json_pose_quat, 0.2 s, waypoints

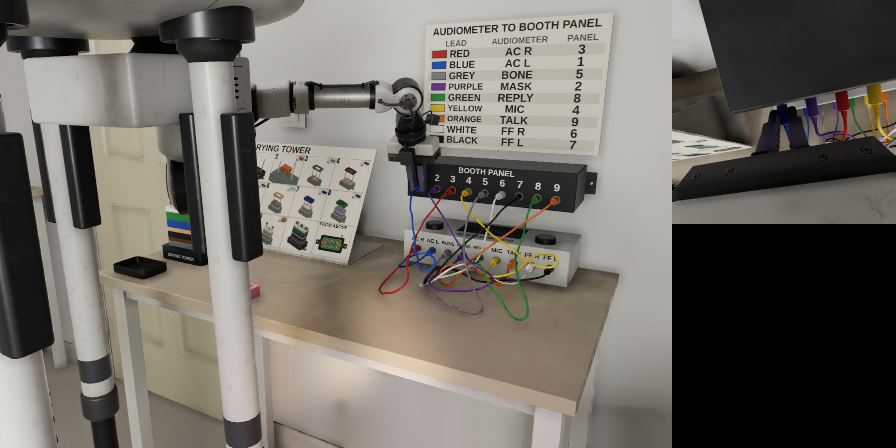R 827 -97 192, 35 0 -94, 0 -100 0, 13. Base. Camera -361 -603 438, 82 51 -26, 52 -85 -1
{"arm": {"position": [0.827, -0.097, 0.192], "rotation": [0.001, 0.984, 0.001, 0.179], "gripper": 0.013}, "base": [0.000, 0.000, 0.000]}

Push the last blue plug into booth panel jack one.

{"arm": {"position": [0.836, -0.098, 0.191], "rotation": [0.002, 0.982, 0.001, 0.187], "gripper": 0.000}}
